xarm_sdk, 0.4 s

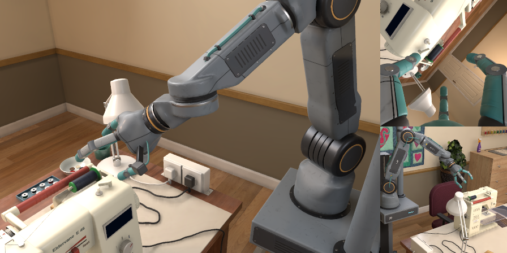R 435 428 405, 73 24 -64, 61 20 77, 100, tips 0 -59 147, 50 29 147, -50 29 147. Camera -38 804 776, 50 -73 -46, -82 -57 1
arm.set_servo_cartesian([435.2, 428.3, 405.1, 129.8, -0.1, 108.4])
arm.set_gripper_position(601)
arm.move_thumb(0.0, -58.6, 146.7)
arm.move_index(50.1, 29.2, 146.9)
arm.move_middle(-50.0, 29.3, 146.9)

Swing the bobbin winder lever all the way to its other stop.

arm.set_servo_cartesian([457.5, 443.4, 380.8, 129.8, -0.1, 108.4])
arm.move_thumb(0.0, -58.7, 146.1)
arm.move_index(50.4, 29.5, 146.9)
arm.move_middle(-50.3, 29.5, 146.9)
